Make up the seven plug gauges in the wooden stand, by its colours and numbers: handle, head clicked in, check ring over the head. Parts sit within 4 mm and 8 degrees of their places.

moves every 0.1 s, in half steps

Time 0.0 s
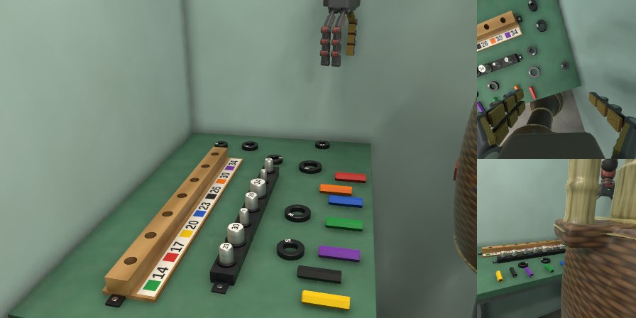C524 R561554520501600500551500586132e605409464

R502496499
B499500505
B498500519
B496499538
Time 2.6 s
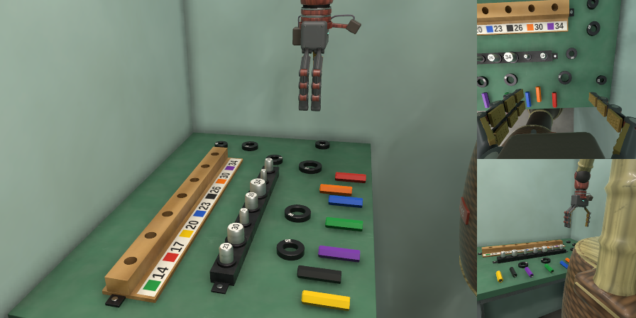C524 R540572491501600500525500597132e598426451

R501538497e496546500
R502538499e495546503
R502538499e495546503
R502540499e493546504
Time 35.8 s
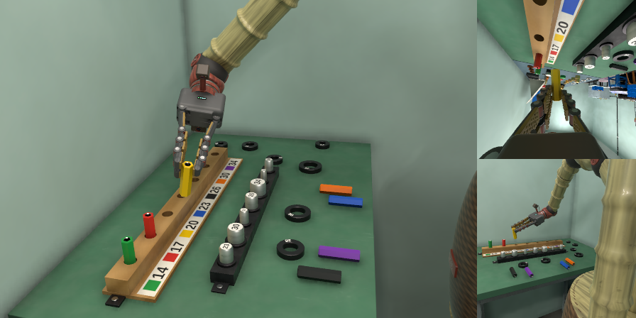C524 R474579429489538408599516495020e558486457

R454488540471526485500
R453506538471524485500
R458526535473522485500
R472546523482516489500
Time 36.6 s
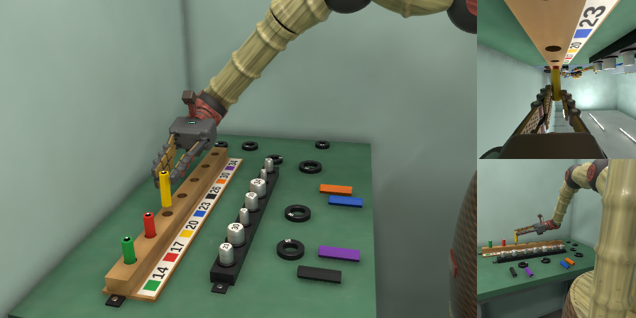C524 R463589438476520405597500475020e552507466

hold
R502498499
hold
hold
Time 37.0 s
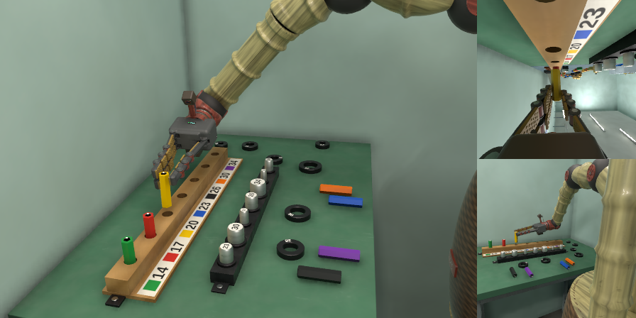C524 R463589438476520405597500475020e552507466

hold
R503496498
hold
R502496496
R502496496
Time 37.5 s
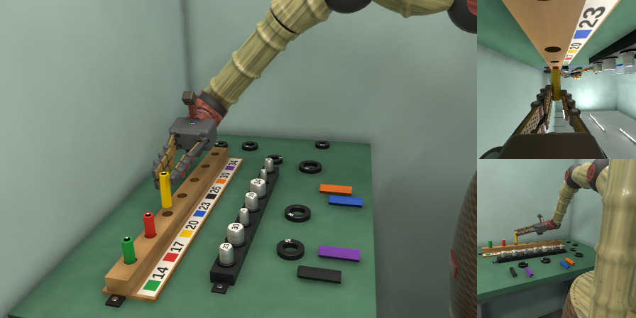C524 R463589437476520405597500475020e552507466

hold
R503496498
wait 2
R500508500502502499500
R501518502502502496500
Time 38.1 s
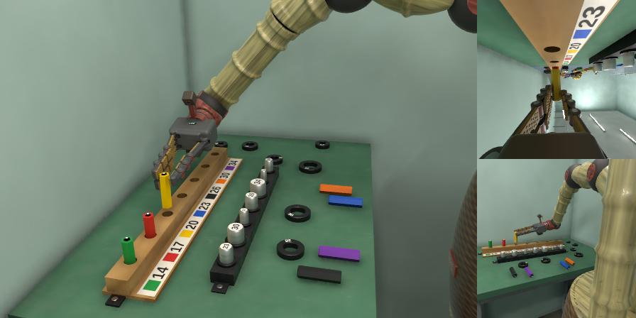C524 R463590437475521405597500475020e552507466

R501522502
R502520499
R502522499
R503524498
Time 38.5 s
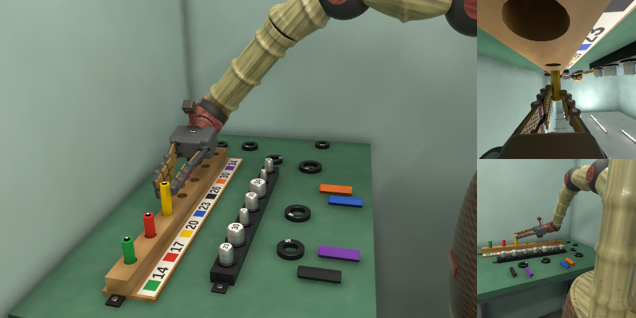C524 R463595437475521406597499474020e551510467

R503526498
R503526498
R503516498
hold
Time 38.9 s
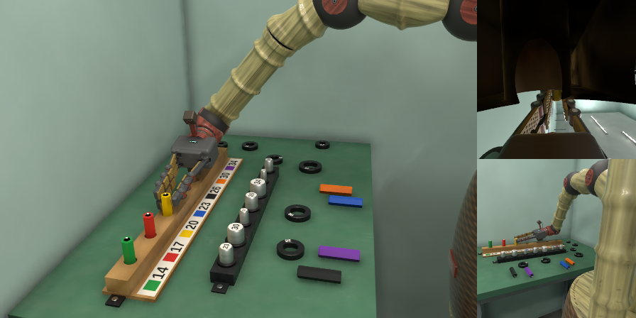C524 R463600437475521406597499474020e550514467

hold
R503498498500500500510
R503498498500500500508
hold
hold
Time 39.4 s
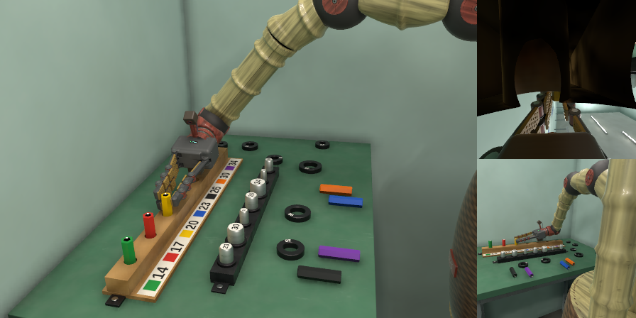C524 R463600437475521406597499474020e550514467

hold
hold
hold
hold
hold
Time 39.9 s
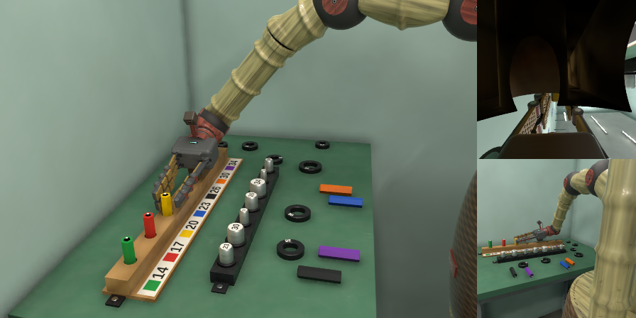C524 R463600437475521406597499474028e550514467

hold
hold
hold
R501496502
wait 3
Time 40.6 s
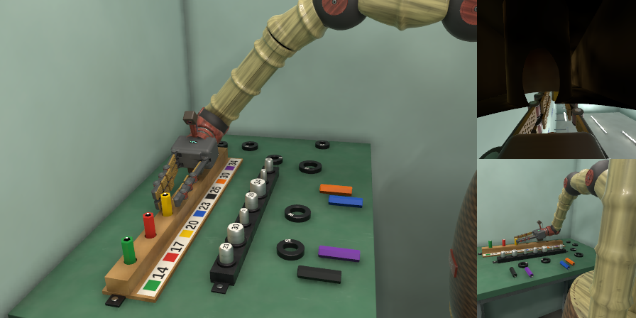C524 R463600437475521406597499474028e550514467

R507468512
R517442525504498502507
R537444525514490508500
R558472513523482512500
